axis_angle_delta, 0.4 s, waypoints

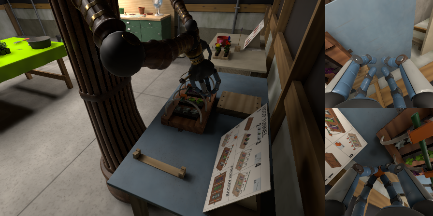R 561 -15 1035, 36 16 -92, -18 98 10, 17, tips 0 -18 178, 22 0 179, 0 19 177, -23 0 179. L 432 458 999, 35 21 -91, -38 92 6, 26, tips 0 23 179, 23 0 179, 0 -23 179, -23 0 179. Base. Camera 679 -824 1510, -35 73 -58, 91 40 -4

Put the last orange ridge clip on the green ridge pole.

right position: -4.9 8.7 2.0; rotation: 0.17 0.97 0.19 5.4; gripper: 0.2; thumb: 0.0 0.7 -0.4; index: -1.7 0.1 -0.9; middle: -0.1 -1.0 -0.6; ring: 1.5 -0.1 -0.8
left position: -0.1 0.0 0.0; rotation: -0.37 0.93 -0.06 0.3; gripper: 2.6; thumb: 0.0 0.0 0.0; index: 0.0 0.0 0.1; middle: 0.0 0.0 0.0; ring: 0.0 0.0 0.0
base: 0.0 0.0 0.0
